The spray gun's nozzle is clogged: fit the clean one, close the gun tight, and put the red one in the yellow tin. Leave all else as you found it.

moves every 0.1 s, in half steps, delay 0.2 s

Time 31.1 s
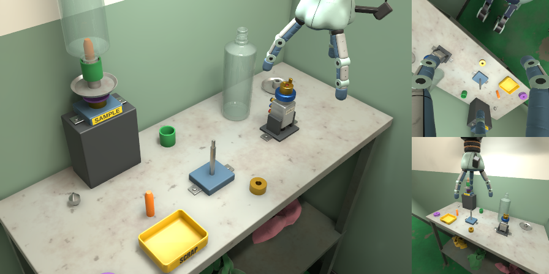C539 R550599421501600500439501420142t500418647i571541647m429541647e622538371

hold
B500501500
B501505500
B503510500
B504515500
B505519500
B506523500
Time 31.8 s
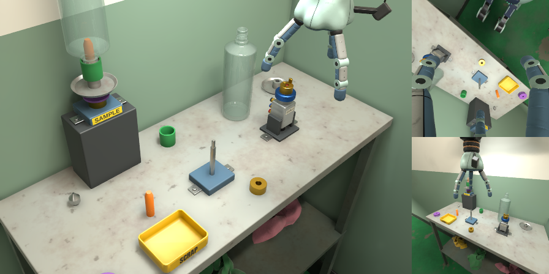C539 R549599420500600500439500420142t500418647i571541647m429541647e620538369

B506527500
B507530500
B508533500
B509535500
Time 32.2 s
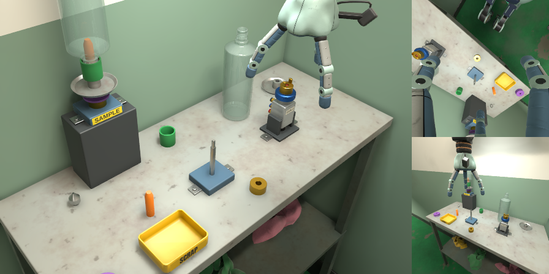C539 R541599414500600500439500420142t500418647i571541647m429541647e612538363

B509536500
B509537500
B509537500
B509536499
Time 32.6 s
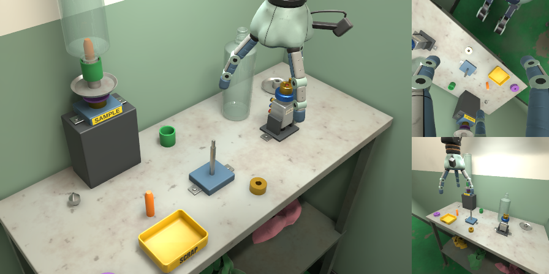C539 R529599404500600500439500420142t500418647i571541647m429541647e600538353

B509535499
B508533500
B508531500
B507528500
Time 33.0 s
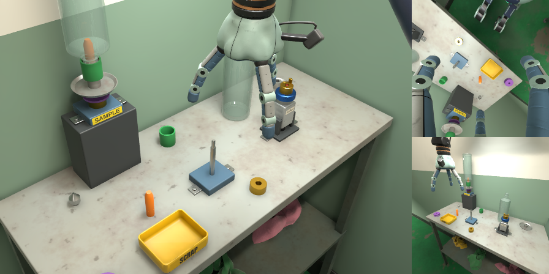C539 R515599392500600500439501421142t500418647i571541647m429541647e585538340

B506525500
B505520500
B504516500
B503511500
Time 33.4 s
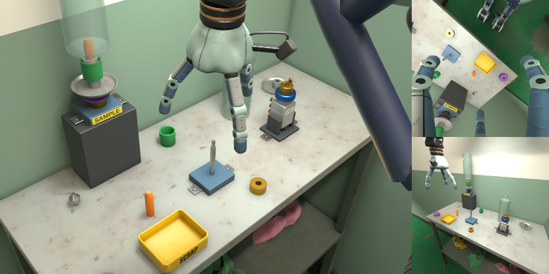C539 R505599385501600500439501421142t500418647i571541647m429541647e576538333

B501506500
hold
hold
hold
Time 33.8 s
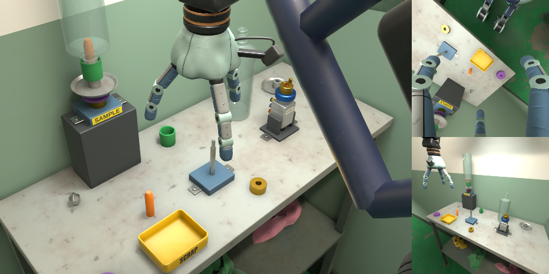C539 R502599382501600500439501421142t500418647i571541647m429541647e573538331

hold
hold
hold
R507504510500506500500t500503500i497498500m503498500
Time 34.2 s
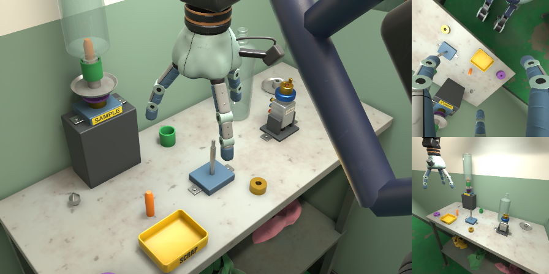C539 R502599382500600500439501421142t500418647i571541647m429541647e573538331

R512508522499514501500t500512500i490494500m510494500
R518512538499526501500i490494500m510494500
R525516551500538500500t500510499i491495499m509495499
R530518556501552499500t500507499i491495499m509495499
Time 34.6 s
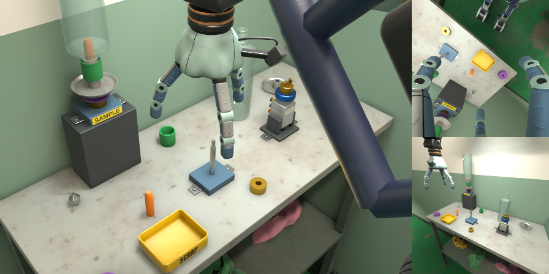C539 R504600385500600500433500425132t500426647i564537647m436537647e572538331

R529518558501566499500t500506500i490495500m510495500
R529518558500582500500t500505500i489494500m511494500
R529518558500592500500t500506500i489494500m511494500
R530520559501604499500t500507500i490494500m510494500
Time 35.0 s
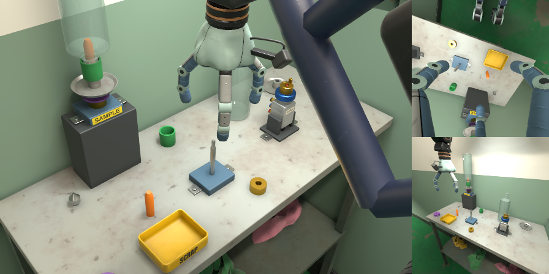C539 R510604398500600500408500461109t500435646i553531647m447531647e569539333

R530518559501610499500t500508500i490494500m510494500
R530518559500612500500t500509500i491494500m509494500
R530518556500612500500t500509500i496497500m504497500
R530520556500612500500t500509500i496498500m504498500
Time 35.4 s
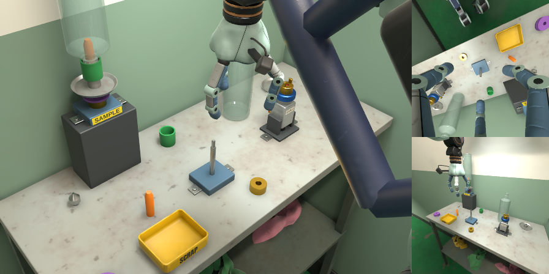C539 R516607409500600500404500528088t500442646i542525647m458525647e566540337

R529518558500612500500t500511500
R530518559499612499500t500505500i491495499m509495499
R530520559499612499500t500503500i499499500m501499500
R529518558501614499500t500506499i493496498m507496498
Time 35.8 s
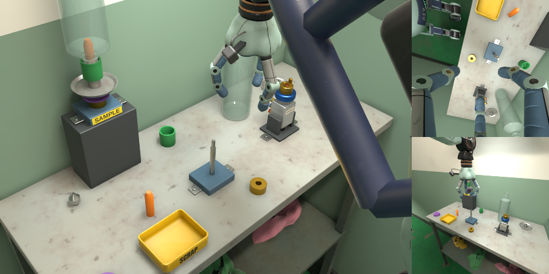C539 R523611422499600500458500591071t500454646i537521647m463521647e563541344

R529518558501614499500t500502500i503502500m497502500
R530518556501612499500t500501500
R530518556501610499500
R530518559500612500500
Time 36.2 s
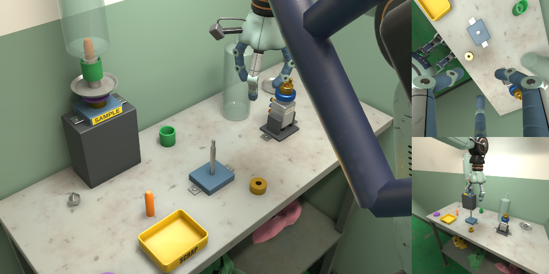C539 R529616434500600499541501591059t500460646i531518646m469518646e560544353

R529518558500612500500
R530520559500614500500
R529520558501612499500
R530518556501606499500
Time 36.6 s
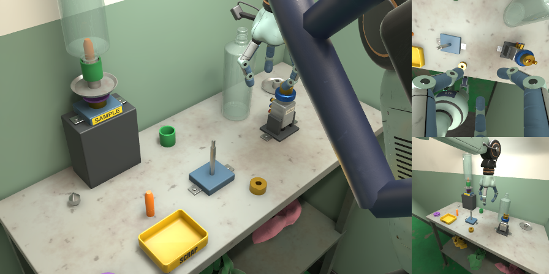C539 R536620447500600499595500530066t500459646i535521646m465520646e559548363

R532518558500600500500
R530520559500588500500
R529520558501574499500
R526516552501560499500
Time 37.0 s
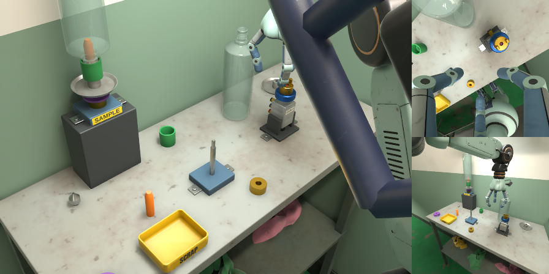C539 R544624461500600499583500445066t500459646i535521646m465521646e560556378

R524514546500546500500
R518512535500530500500
R513508523501518499500
R505502512503508500500
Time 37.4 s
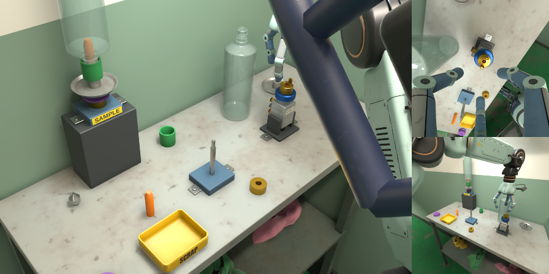C539 R549628472500600499554499416066t500459646i535521646m465521646e562563387

R500500503
R499500499500500500500
hold
R500500500
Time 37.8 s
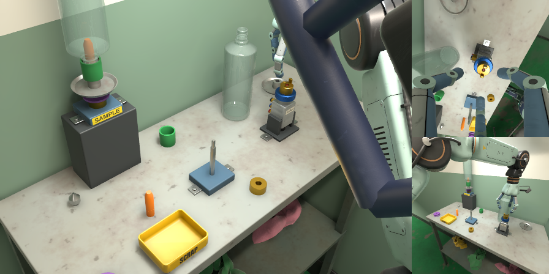C539 R551628475500600500549500413066t500459646i535521646m465521646e562564388

R503502500
R504502499
R504506499
R507510499
R508520500
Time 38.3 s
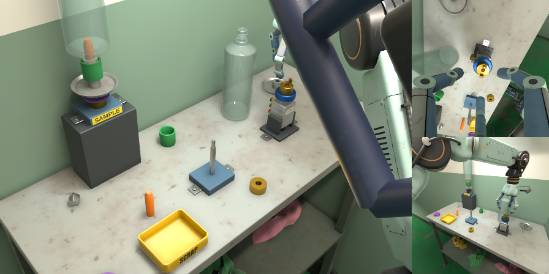C539 R551629474500600500549500413066t500459646i535521646m465521646e562563387

R507530499
R504546499
R503558500
R501558501
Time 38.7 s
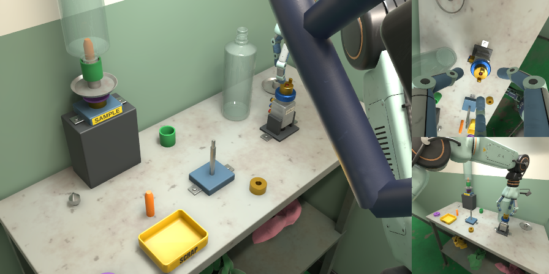C539 R553634474500600500549500413066t500459646i535521646m465521646e563563388

R500552500
R500534500
R500516500
hold
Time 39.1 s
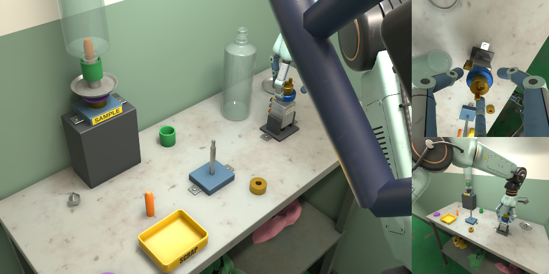C539 R553646474500600500549500413066t500459646i535521646m465521646e562565389

hold
R500500500t500505500i496497500m504497500
Rt500511500i490494500m510494500
Rt500511500
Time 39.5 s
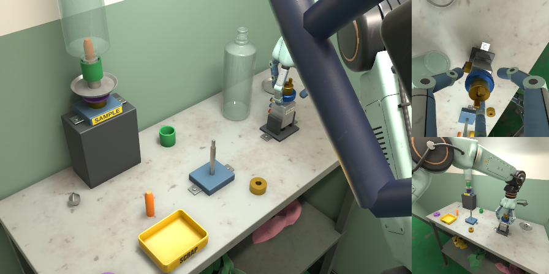C539 R553647474500600500549500413065t500460646i535520646m465520646e562565389

Rt500510500i491495500m510495500
Rt500505498i494497498m506497498
Rt500513495i484491493m517490493
Rt500522490i474485486m527484485
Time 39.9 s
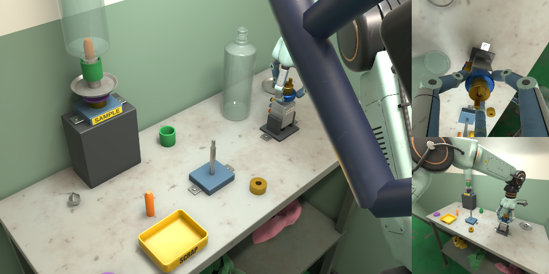C539 R553647474500600500549500413046t500469647i526515646m473516647e562565389

Rt500523490i473485485m528483484
hold
R500498500500492500500
R500498500500484500500
R500498500500478500500
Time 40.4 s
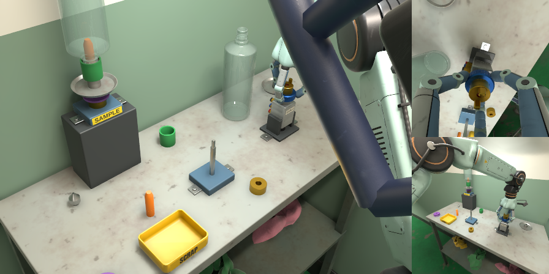C539 R553648474500600500550500413043t500470646i525514645m474515646e562565389

R499498499500476500500
R499498499500484500500i477483486m530487484
Ri478481486m531489484
hold
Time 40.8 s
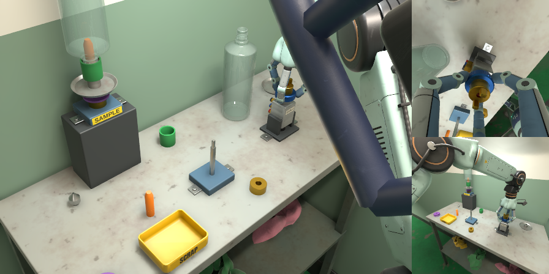C539 R553648474500600500562500422043t500470646i522517645m471512646e562565389

Ri479480486m532490484
R499498499500494500500
R499498499500482500500
R499500499500466500500i479479486m532491484
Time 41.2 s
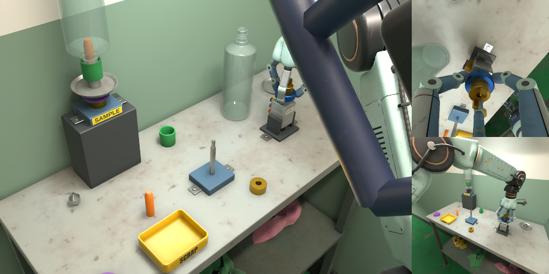C539 R553648474500600500563500422043t500470646i523516645m472512646e562565389

R499500499500442500500
R499498499500422500500t500521491i479480487m531492485
R500498500500404500500t500520492i479482488m528491487
R501498501501392499500i477484488m525489488
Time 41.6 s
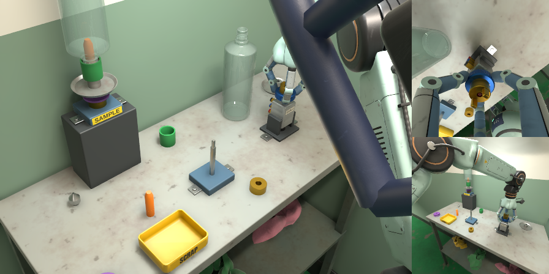C539 R553648474500600500584500446043t500470646i526514645m474515645e562565389

R501498501501388499500i476485488m523487489
R501498501500386500500t500519493i475486488
R501498501500386500500m522488489
R500500500500386500500t500518493i476486488
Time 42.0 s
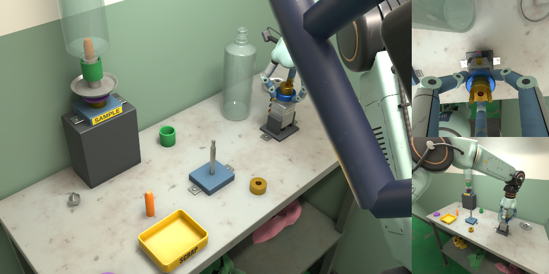C539 R553648474500600500597499523043t500470645i527513646m476516645e562565389

R500500500500388500500
R500498500500386500500
R500498500500386500500m522488490
R500500500500388500500
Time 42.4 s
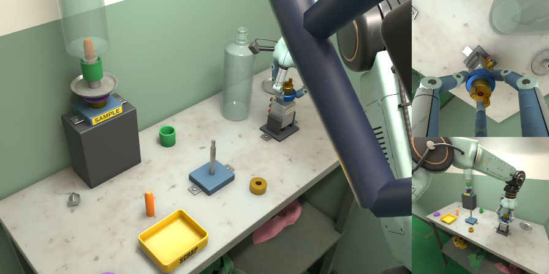C539 R553648474500600500547500588043t500470646i527514646m476516645e562565389

R500500500500388500500
R500498500501386499500t500517493i477486489m521488490
R501498499501386499500
R500500497500388500500
